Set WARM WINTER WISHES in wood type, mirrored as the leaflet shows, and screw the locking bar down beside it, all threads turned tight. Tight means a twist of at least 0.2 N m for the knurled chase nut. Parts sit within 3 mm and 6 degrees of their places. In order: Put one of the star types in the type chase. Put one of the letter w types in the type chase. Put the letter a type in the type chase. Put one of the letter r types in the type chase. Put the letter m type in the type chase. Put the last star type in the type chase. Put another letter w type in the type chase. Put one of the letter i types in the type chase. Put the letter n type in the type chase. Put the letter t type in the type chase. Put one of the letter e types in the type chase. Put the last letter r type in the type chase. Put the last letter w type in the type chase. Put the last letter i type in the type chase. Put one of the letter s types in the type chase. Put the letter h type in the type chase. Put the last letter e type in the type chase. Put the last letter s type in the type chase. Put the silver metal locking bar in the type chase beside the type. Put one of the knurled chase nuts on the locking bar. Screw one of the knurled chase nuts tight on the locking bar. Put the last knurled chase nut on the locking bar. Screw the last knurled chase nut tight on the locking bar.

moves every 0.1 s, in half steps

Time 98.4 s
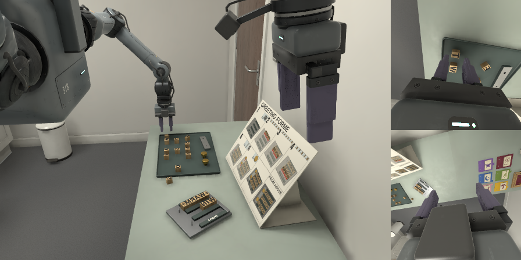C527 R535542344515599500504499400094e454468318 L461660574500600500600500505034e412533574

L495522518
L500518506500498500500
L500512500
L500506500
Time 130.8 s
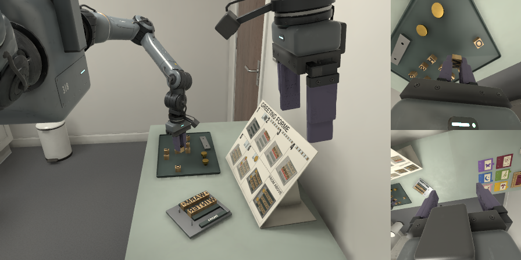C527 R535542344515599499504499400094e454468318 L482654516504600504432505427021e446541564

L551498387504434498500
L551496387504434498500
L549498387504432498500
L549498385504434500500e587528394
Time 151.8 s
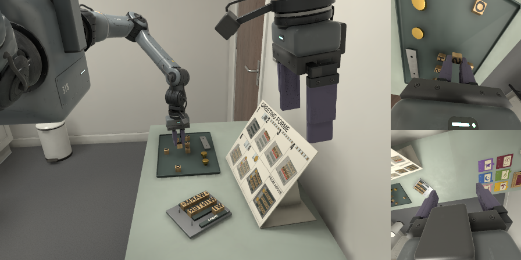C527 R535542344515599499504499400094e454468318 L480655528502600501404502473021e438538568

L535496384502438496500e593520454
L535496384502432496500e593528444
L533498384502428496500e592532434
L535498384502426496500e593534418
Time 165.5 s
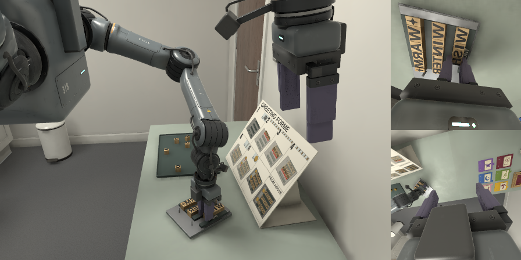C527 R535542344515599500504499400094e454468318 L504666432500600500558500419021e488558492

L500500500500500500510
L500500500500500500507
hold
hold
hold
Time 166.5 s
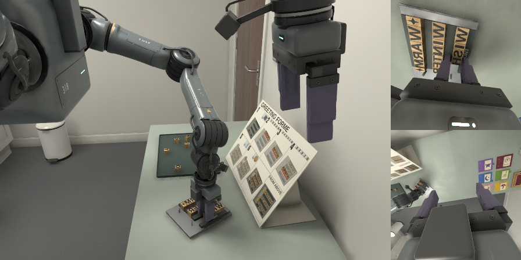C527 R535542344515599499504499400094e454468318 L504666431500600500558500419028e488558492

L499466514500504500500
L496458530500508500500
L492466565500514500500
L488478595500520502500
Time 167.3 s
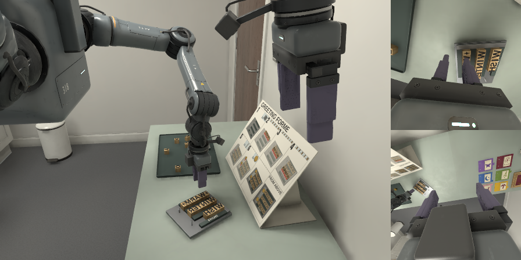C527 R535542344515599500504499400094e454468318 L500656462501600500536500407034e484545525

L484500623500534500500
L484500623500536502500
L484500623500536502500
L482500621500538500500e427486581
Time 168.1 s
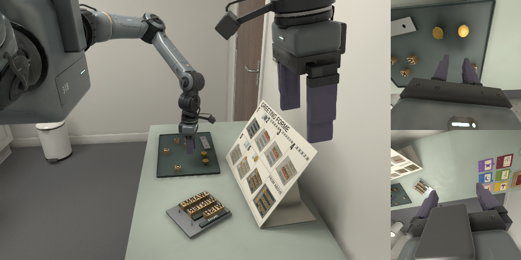C527 R535542344515599500504499400094e454468318 L491656521500600500478500403034e453537561

L486500623500534500500e422496541
L482500623500534500500e432492532
L482502619500532500500
L485502613500528498500
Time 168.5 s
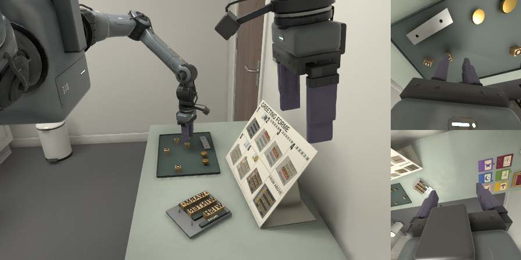C527 R535542344515599500504499400094e454468318 L488656549500600500454499411034e437536568

L488506597502522498500
L489510581502516500500
L494518557500512500500
L494524536500508500500
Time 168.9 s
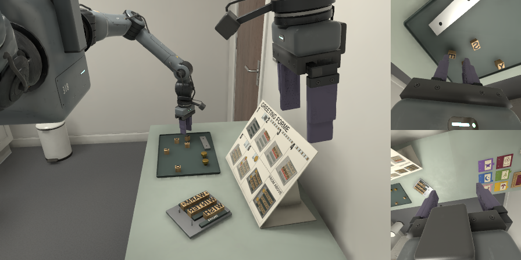C527 R535542344515599500504499400094e454468318 L485659567500600500442500418034e433536570

L497524518
L500518506500502500500
L500512502
L500506500
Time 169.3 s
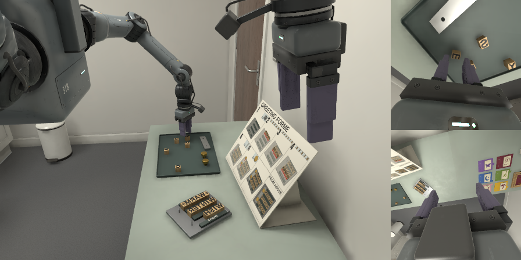C527 R535542344515599499504499400094e454468318 L485663569500600500440500420034e435537569

L500502500
hold
hold
L500506500
L502512500
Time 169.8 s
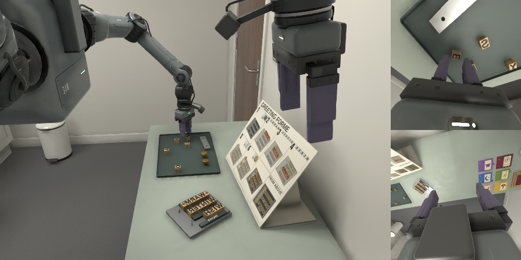C527 R535542344515599499504499400094e454468318 L485664570500600500440500420034e435538569

L502518500
L500520500500500500481
L498516500
L500510500
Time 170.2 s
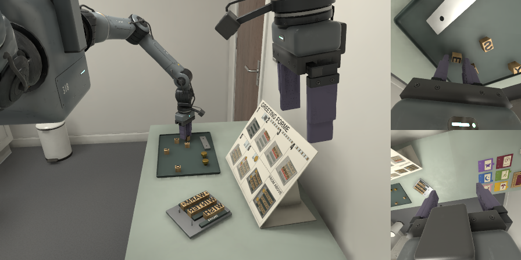C527 R535542344515599499504499400094e454468318 L485668569500600500440500420034e437540568

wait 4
L500500500500500500491
hold
hold
L500492500
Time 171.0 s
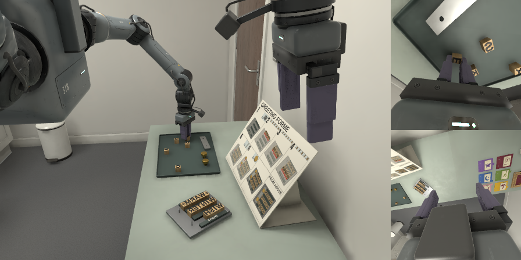C527 R535542344515599499504499400094e454468318 L485668569500600500440500420021e438540568

L500482500
L502464500
L501450492500498500500
L502450466502492500500
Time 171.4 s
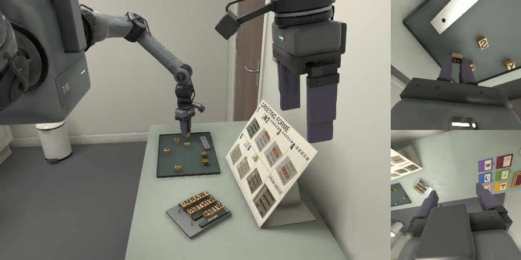C527 R535542344515599500504499400094e454468318 L485661569501600500441500419021e433537570

L506462433502486500500
L510478405502482500500
L513490389502476500500
L512496381502472500500
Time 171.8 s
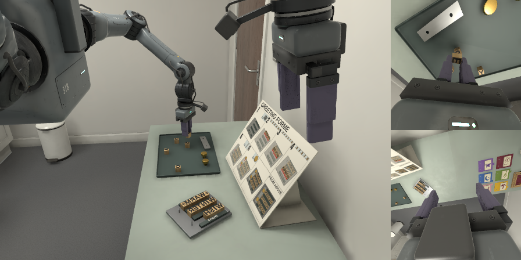C527 R535542344515599499504499400094e454468318 L487655550501600502453502412021e435536569

L514498377502470498500
L512498379502468498500
L512498379502468500500e574518461
L512498379504466500500e585520448
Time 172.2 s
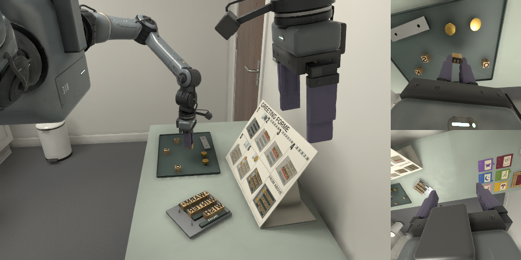C527 R535542344515599499504499400094e454468318 L490654522501600504475504403021e449540563

L514498379504464500500e584524440
L512498381504464500500e582530431
L512498381504464500500e581528421
L510498379504464502500
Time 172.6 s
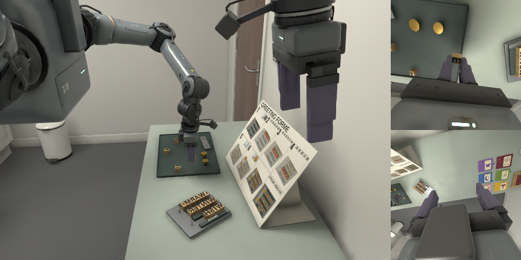C527 R535542344515599499504499400094e454468318 L493654495500600508502508400021e468546547

L512496379504464502500
L512498379504464500500e567518395
L510498379504466500500e567500383
L512496381502468502500e558488380
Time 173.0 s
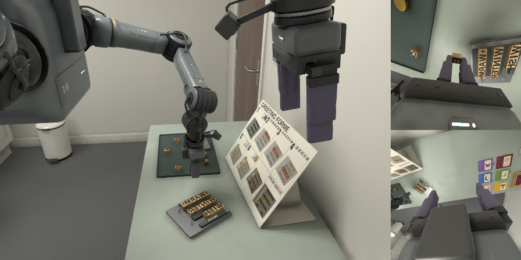C527 R535542344515599499504499400094e454468318 L495653471498599510526510404021e483550524

L512498381502468502500e548486375
L513498385502470500500e534492378
L511498389502474500500e517506391
L508504405502480502500e506512403
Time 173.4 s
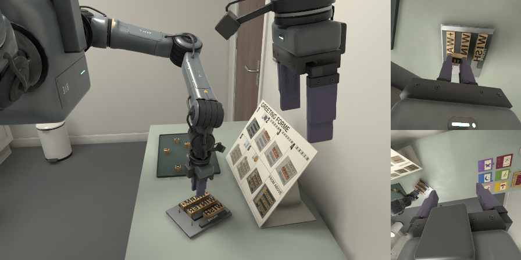C527 R535542344515599499504499400094e454468318 L498653442494599511549513414021e491548497

L507512423502486500500e499514420
L507518445500490500500e494520444
L502522466500492500500
L501520484
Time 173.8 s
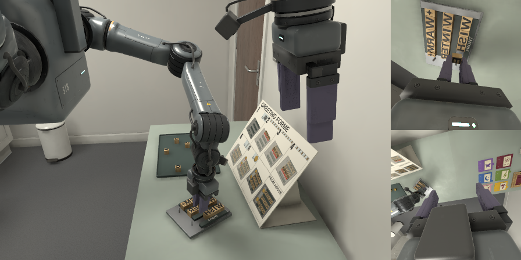C527 R535542344515599499504499400094e454468318 L499656429492599512557514419021e490552483

L502516494500498500500
L502512500
L500508500
hold
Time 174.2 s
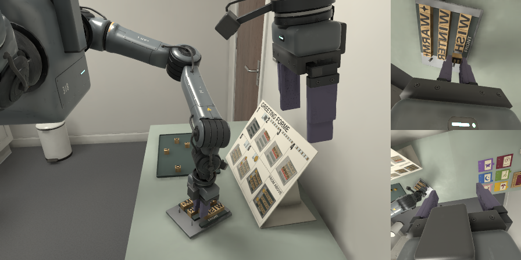C527 R535542344515599499504499400094e454468318 L500659428492599512558514420021e489554481

hold
hold
L500508500
L500518500
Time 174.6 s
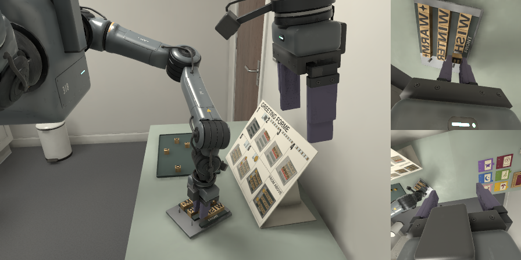C527 R535542344515599499504499400094e454468318 L500661428492599512558514419021e489555481

L500522500
L500518500
L502510498
L504506496498500498500
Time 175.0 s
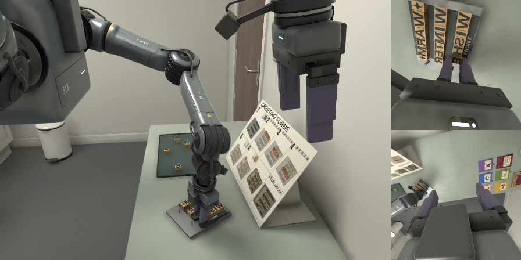C527 R535542344515599499504499400094e454468318 L500664428492599512558514419021e488557480

L502506498492500495500
L502510500485500491500
L502512502485500489500
L502508502487500491500
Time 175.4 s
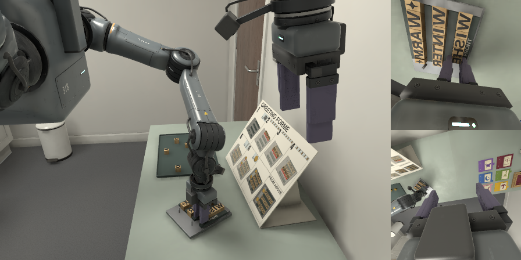C527 R535542344515599500504499400094e454468318 L500666429499600502558503419021e488558487

L500504500492500495500
hold
hold
L500500500500500500510
L500500500500500500507
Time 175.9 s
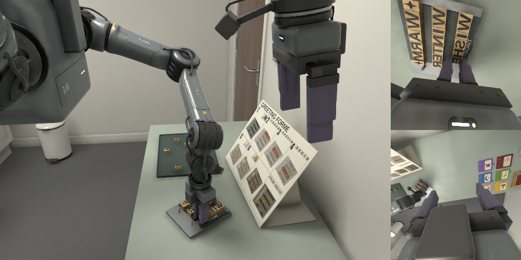C527 R535542344515599500504499400094e454468318 L500666429500600500558500419021e488558490

hold
hold
hold
hold
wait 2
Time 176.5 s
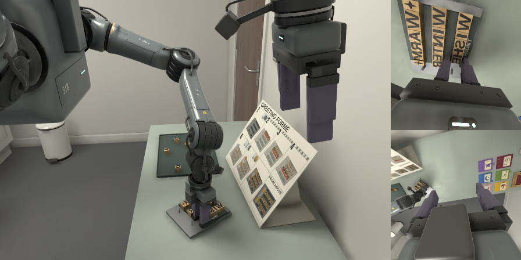C527 R535542344515599499504499400094e454468318 L500666429500600500558500419028e488558490

L500492500
L500480502500502500506
L499466512500506500500
L498458530500514500500
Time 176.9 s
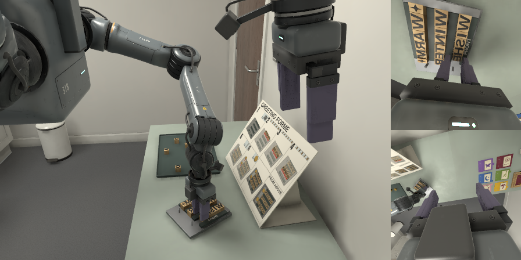C527 R535542344515599499504499400094e454468318 L500662430500600500556500417032e489555493

L494466565500526500500
L490478595500538502500e499460584
L487490615500548502500e490458599
L488496621500554500500e481462603
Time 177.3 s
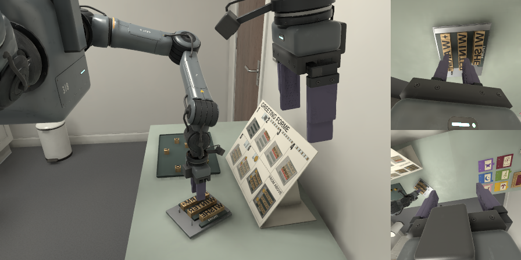C527 R535542344515599500504499400094e454468318 L498656449500600500531500405034e489547510

L484500625500560500500e472462602
L486500625500564500500e466460596
L488500625500566500500e452474599
L486500625500570500500e435494604
